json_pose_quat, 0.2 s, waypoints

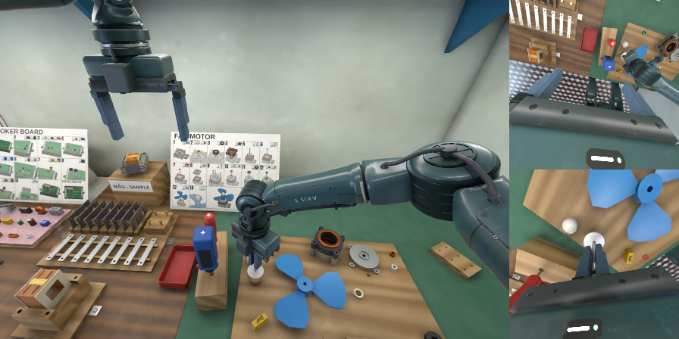R 450 20 95, 0 -1 -100, -64 -77 1, 7. L 459 205 440, 0 0 -100, 0 -100 0, 110. Base. Camera 118 4 588, 84 4 -54, 5 -100 0
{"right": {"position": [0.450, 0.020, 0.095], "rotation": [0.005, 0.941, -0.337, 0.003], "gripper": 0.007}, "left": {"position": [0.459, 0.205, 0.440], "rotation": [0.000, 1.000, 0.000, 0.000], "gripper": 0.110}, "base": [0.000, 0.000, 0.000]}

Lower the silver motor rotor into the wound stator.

{"right": {"position": [0.451, 0.019, 0.115], "gripper": 0.000}}
